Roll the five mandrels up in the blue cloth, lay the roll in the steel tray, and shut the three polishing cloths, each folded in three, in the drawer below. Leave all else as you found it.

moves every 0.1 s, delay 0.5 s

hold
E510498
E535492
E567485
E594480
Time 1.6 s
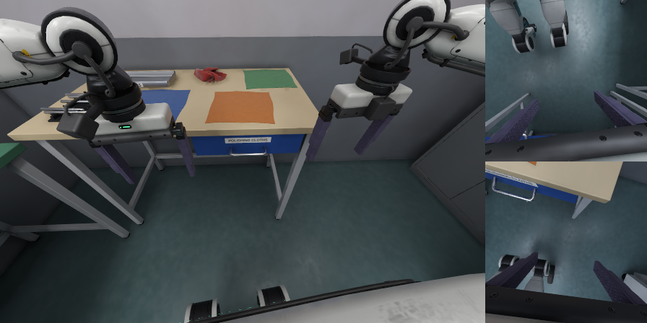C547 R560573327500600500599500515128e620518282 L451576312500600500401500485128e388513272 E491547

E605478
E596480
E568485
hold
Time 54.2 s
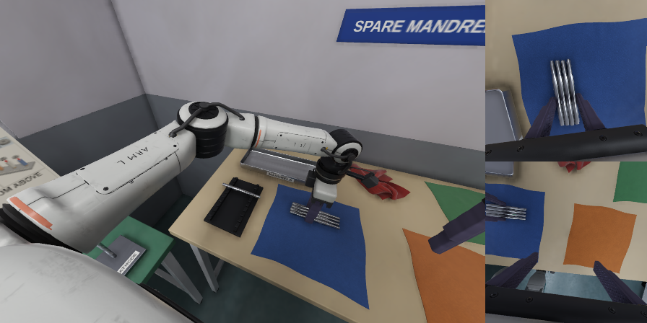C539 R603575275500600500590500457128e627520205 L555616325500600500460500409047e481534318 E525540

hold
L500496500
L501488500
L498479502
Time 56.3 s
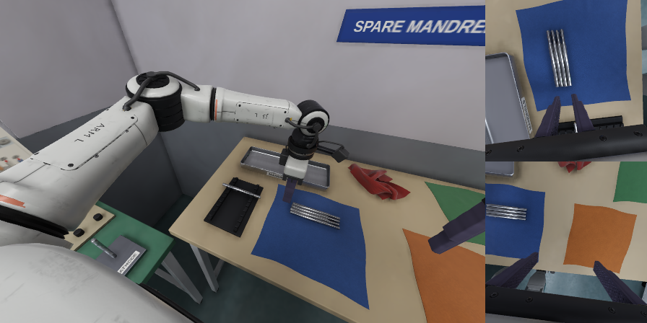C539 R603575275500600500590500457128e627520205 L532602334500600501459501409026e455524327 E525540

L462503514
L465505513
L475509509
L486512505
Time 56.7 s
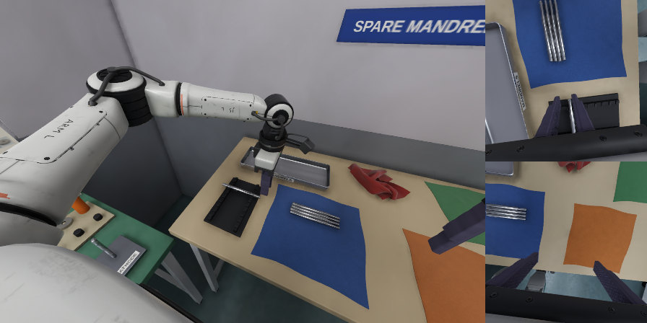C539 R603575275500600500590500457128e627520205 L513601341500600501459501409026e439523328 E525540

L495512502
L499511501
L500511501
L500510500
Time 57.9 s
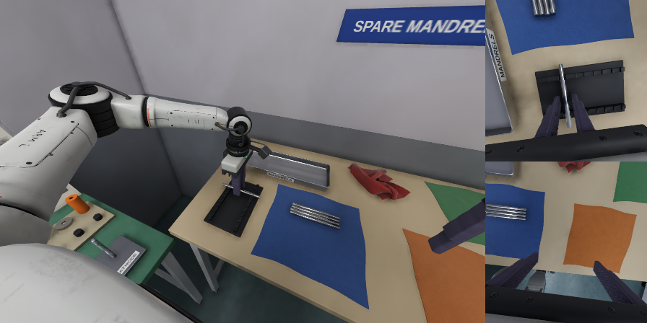C539 R603575275500600500590500457128e627520205 L497612347500600500458500409026e426529327 E525540

hold
hold
hold
hold
hold
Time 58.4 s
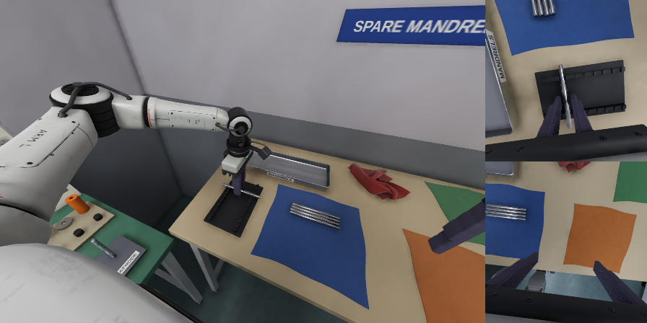C539 R603575275500600500590500457128e627520205 L497612347500600500458500409011e426529327 E525540

L500495500
L500490500
L502482500
L505478498
L520483492500499500500e517489502
L535491487e530492504
L542495485e537496504
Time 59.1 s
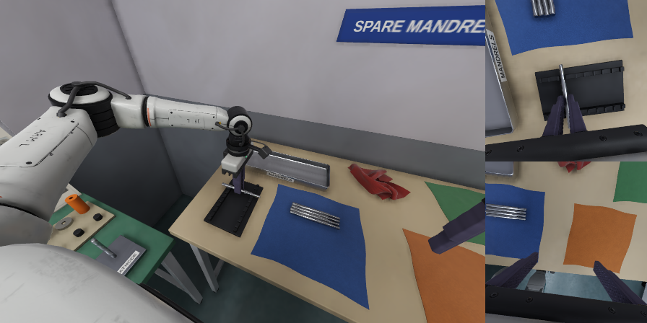C539 R603575275500600500590500457128e627520205 L497610347500600500458500409011e426528327 E525540

L542496485e537498502
L542496485500499499500e537498500
L541496486e535498498
L537500487
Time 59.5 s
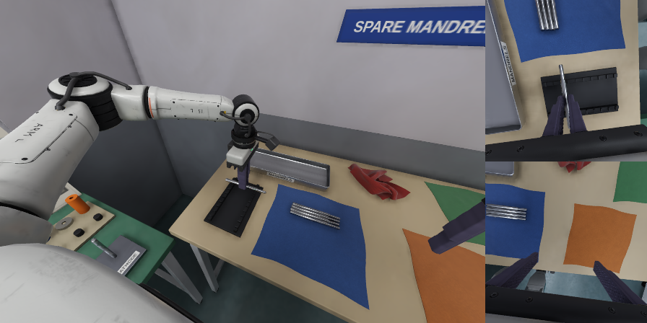C539 R603575275500600500590500457128e627520205 L505603344500600500459500409011e433524327 E525540

L533504488
L532505489
L532505489
L531506489
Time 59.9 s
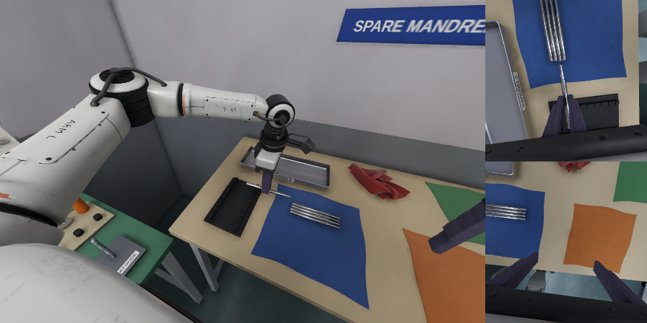C539 R603575275500600500590500457128e627520205 L526601336500600500460500408011e450523327 E525540

L531506489
L531506489
L530507489
L525510491
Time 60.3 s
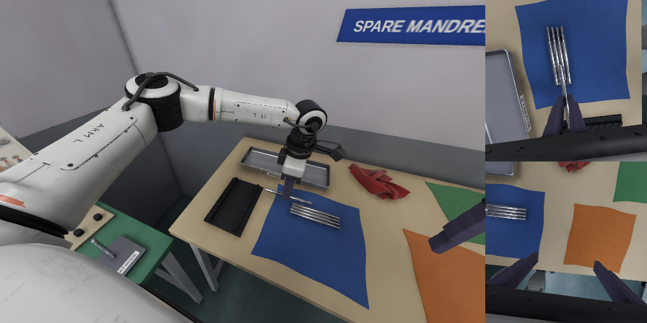C539 R603575275500600500590500457128e627520205 L540603331500600500460500408011e464525325 E525540

L517513493
L508512497
L502509500
L500505500
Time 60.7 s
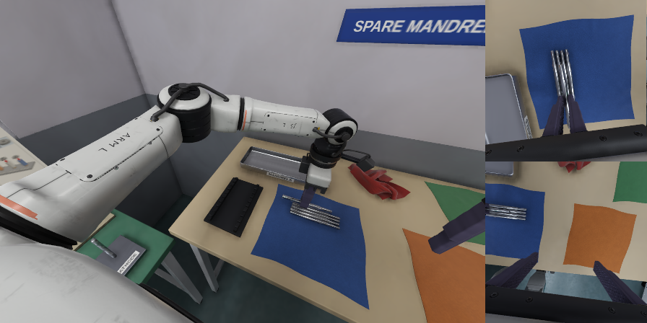C539 R603575275500600500590500457128e627520205 L552606327500600500460500408011e478528320 E525540

hold
hold
hold
L500501500
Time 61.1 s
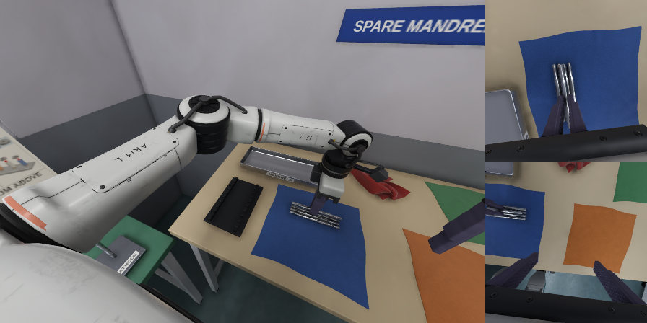C539 R603575275500600500590500457128e627520205 L556611325500600500460500408011e483532317 E525540

L500503500
L500504500
L500504500
hold
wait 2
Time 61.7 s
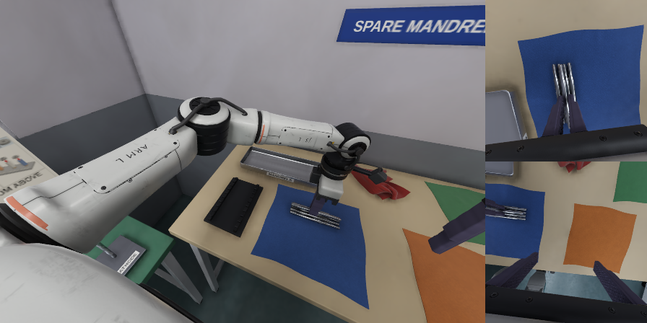C539 R603575275500600500590500457128e627520205 L556612325500600500460500408011e483532317 E525540

hold
L500500500499500500500
L500501500
hold
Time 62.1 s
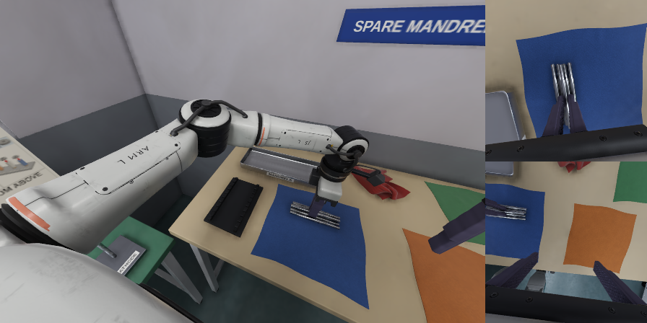C539 R603575275500600500590500457128e627520205 L557614325500600500460500408011e483533317 E525540

hold
hold
hold
hold
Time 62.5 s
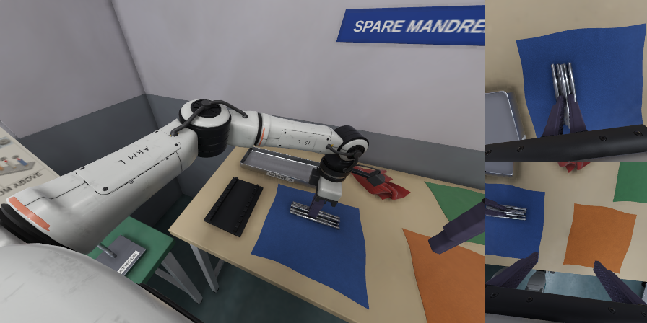C539 R603575275500600500590500457128e627520205 L556614325500600499460499408011e483533317 E525540

L500500500500500500510
L500500500500500500505
hold
hold
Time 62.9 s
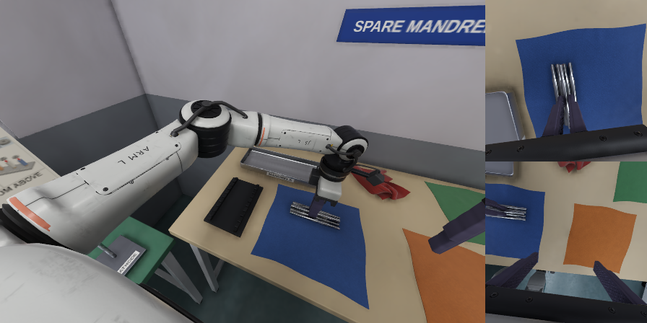C539 R603575275500600500590500457128e627520205 L557614325500600499460499408011e483533317 E525540

hold
hold
L500497500
L501490500
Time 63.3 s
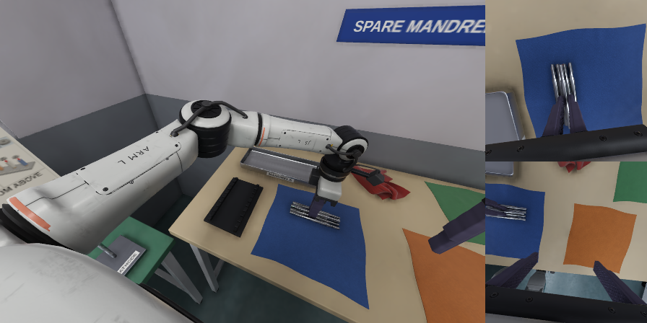C539 R603575275500600500590500457128e627520205 L557614325500600499460499408011e483533317 E525540

L497481506501500500500
L490473516
L488477517
L494489509
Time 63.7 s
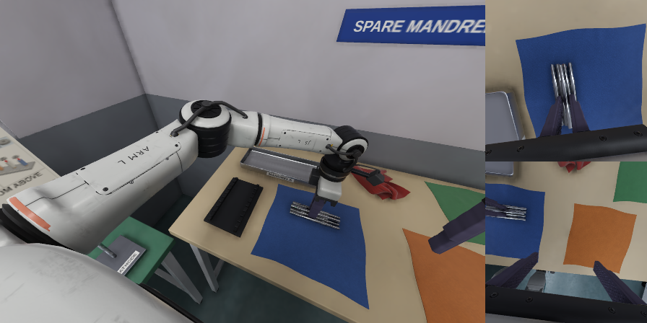C539 R603575275500600500590500457128e627520205 L556613325500600499460499408016e483533317 E525540

L499498501
hold
hold
R498504509500507500460 L496500506500500500516
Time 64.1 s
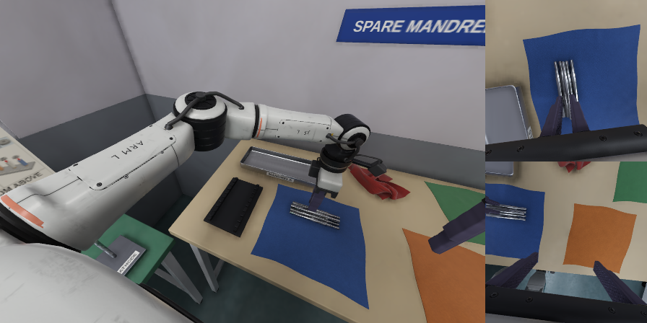C539 R603575275500600500590500457128e627520205 L553604330500600500460500408016e479528319 E525540

R496509518500514500460 L492501511
R495511522500517500460 L491502513
R495510521500517500500 L492501513
R495510520500516500460 L492500512
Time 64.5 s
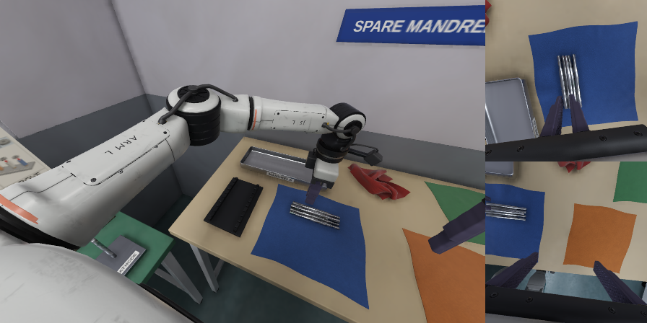C539 R603575275500600500590500457128e627520205 L553603330500600500460500408016e479528319 E525540

R495510521501516500460 L491501512
R495510521501516500460 L491501513
R495510521500516500460 L492501513
R495510521500516500500 L491501513
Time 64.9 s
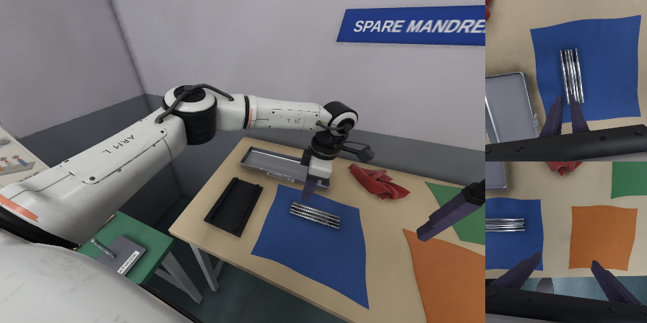C540 R601579282500600500580500439096e626520213 L550603335500600500460500409022e476528321 E525540

R495511521501516500465e493498519 L491501512
R496510520501517499500 L492501512
R496509520501517500500 L492500513
R495510521500516500500 L491501513
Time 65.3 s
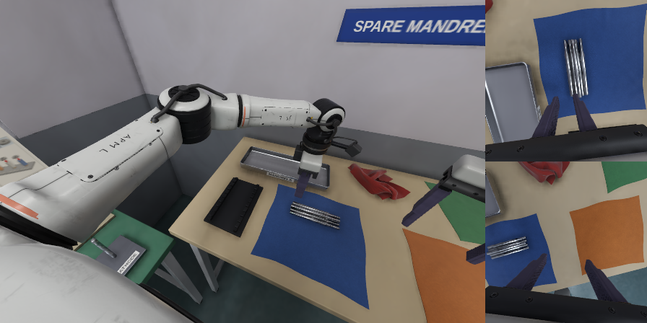C539 R599583292500600500562500422077e624520222 L546604340500600500460500409032e473529322 E525540

R495511521500516500500 L491501512
R495510521501516500500 L492501512
R495510520501516500500 L492500512
R495510521500516500500 L495502507
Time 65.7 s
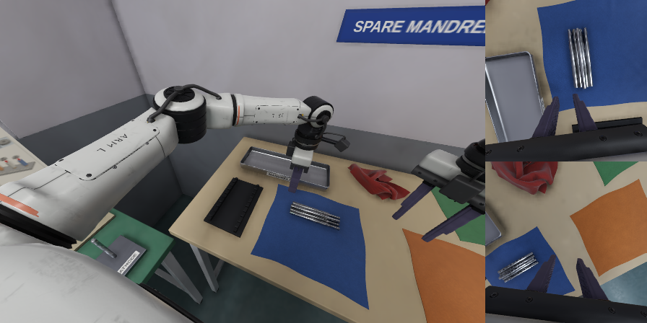C539 R597588301500600500540500408047e621520231 L543604346500600500460500409032e471529323 E525540

R496510521500516499500 L499504502
R496510520501516499500 L500504500
R496511520501517500500 L500504500
R496514519500517500500 L500504500
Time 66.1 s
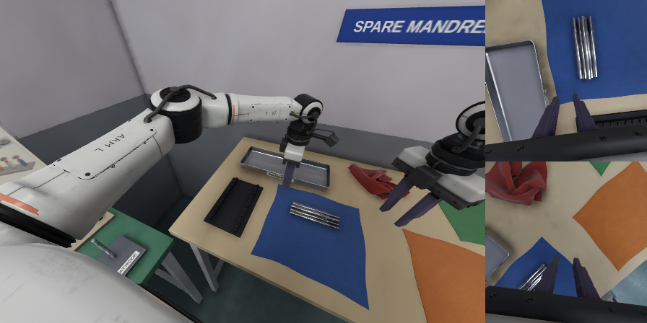C539 R595593311500600500513500401032e617522239 L538605352500600500460500408032e469530324 E525540

R497518517500516500500 L500504500
R498519516501516500500 L500504500
R499519514501516500500 L500505500
R499517509501510500500 L500508500
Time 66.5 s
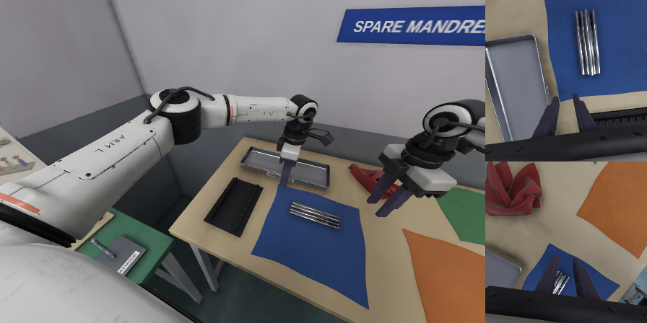C539 R593597319500600500490500400032e611524248 L538606353500600500460500408032e469531324 E525540

R499515503 L500510500
R500514500 L500511500
R500513499 L500510500
R500508500 L500507500
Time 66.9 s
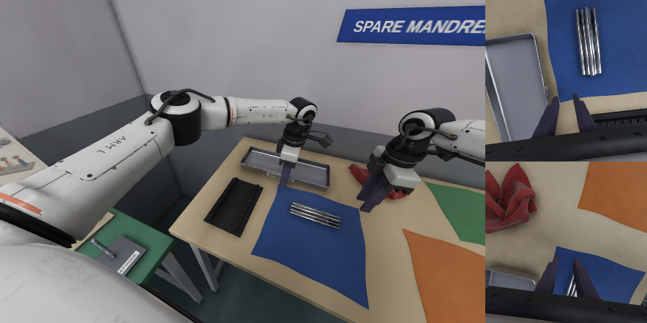C539 R592605327500600500465500406032e606529254 L538608353500600500460500408032e469532324 E525540

hold
hold
hold
R501502500 L500502500
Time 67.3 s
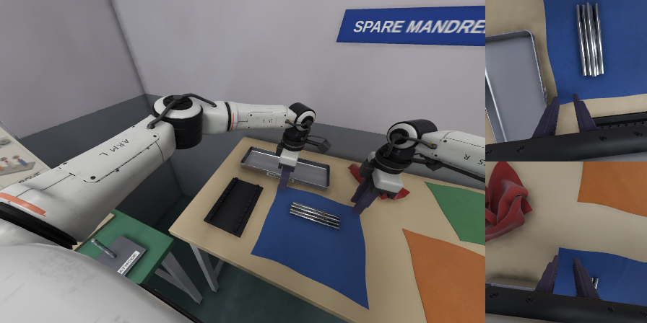C539 R592612328500600500460500408032e605532255 L538612353500600500460500409032e469534324 E525540

R501505500 L500504500500499500500
R501507500499500499500 L500506500
R500506500 L501505500
hold
R500501500
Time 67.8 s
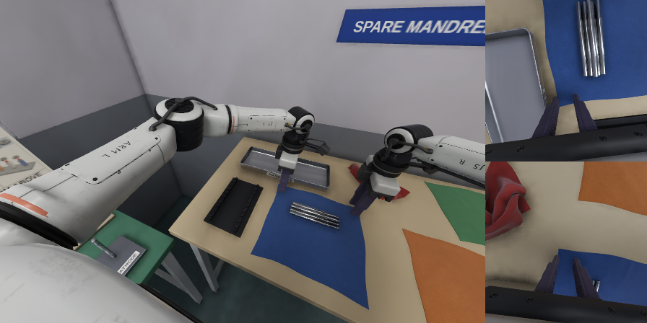C539 R592613328500600500460500408032e605532255 L538614353500600500460500409032e469535324 E525540

L500500500
hold
hold
R500501500 L500502500
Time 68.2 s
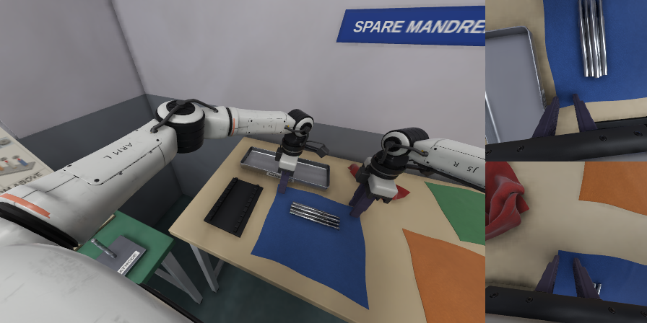C539 R592616328501600499460500408032e605534256 L538616353500600500460500408032e470536324 E525540

R500502500 L500503500
R500503500 L500504500
R500504500 L500504500
R500504500 L500503500
R500504500 L500504500
hold
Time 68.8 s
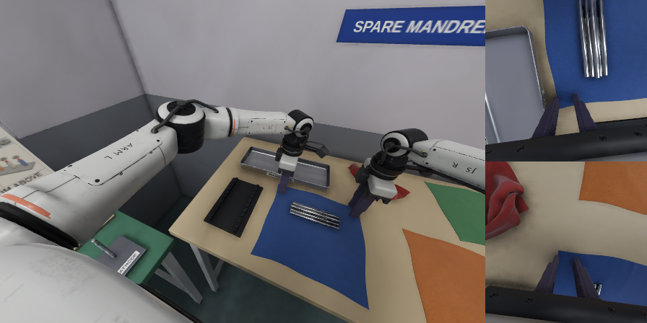C539 R592616328501600500460500408032e605534256 L538616353500600500460500408032e470536324 E525540

hold
R500505500
hold
hold
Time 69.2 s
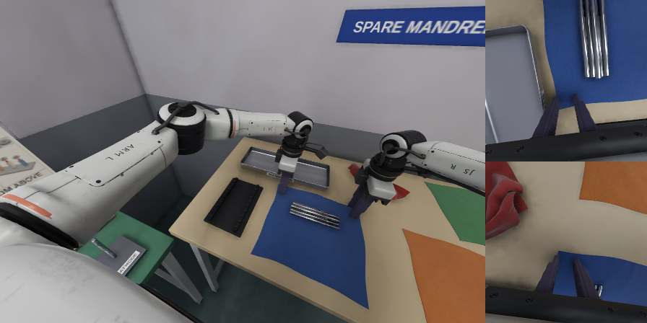C539 R592617328501600500460500408032e605534256 L538617353500600500461500408032e470536324 E525540

R500504499500500500495 L500504499499500500495
R499504499 L499504498
R499504498499500500490 L499504498500500501490
R499504497499500500490 L499504498500500501490
R499504497500500500497 L499504497500500500495
hold
R500504497499500500496 L498504497499500500492
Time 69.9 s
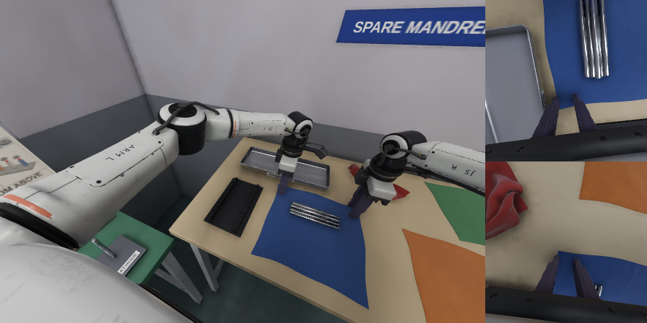C539 R592617328501600500460501408030e605534256 L538617353500600500461500408032e470536324 E525540

R500504497
R500504497499500500496 L499504498500500500497
R500504497 L499505497
R500505497500500500497 L498504497499500501497
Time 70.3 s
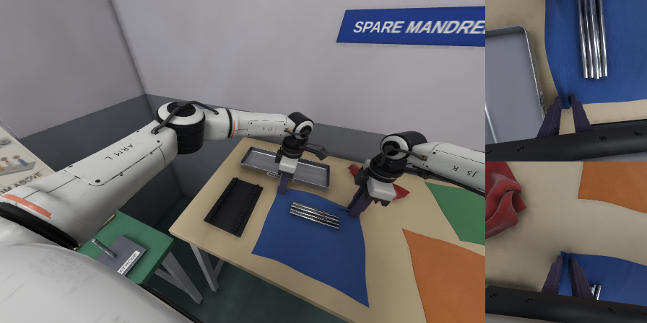C539 R591617327501600500460501408015e606534255 L538617352500600500461500408021e470536324 E525540

R500504496
R499505496499500500497 L499505498500500500497
R499505497 L499504497500500500500
R499504497 L498504497
